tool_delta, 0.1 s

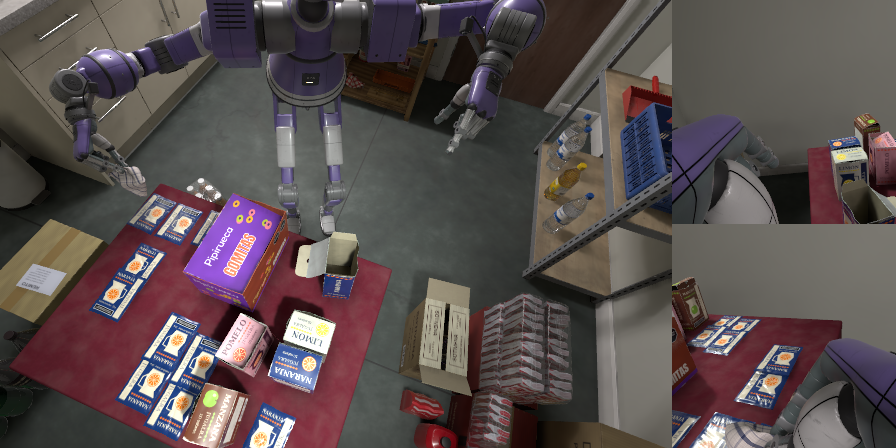R -529 731 568, 61 77 -19, -29 -1 -96, 0, tips 16 35 126, 17 50 125, 6 45 63, -11 43 55. L 258 485 503, -44 87 -20, 3 24 97, 72, tips 15 12 123, 15 -105 124, 7 -44 74, -10 -40 66. Base. Camera 877, 6 87 50, 100 -7 0

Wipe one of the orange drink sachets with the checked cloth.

R511496503490500514500t502522492i504481492m500500500r500500500 L500500500500500500499t500500500i500500501m500500500r500500500 B500500500
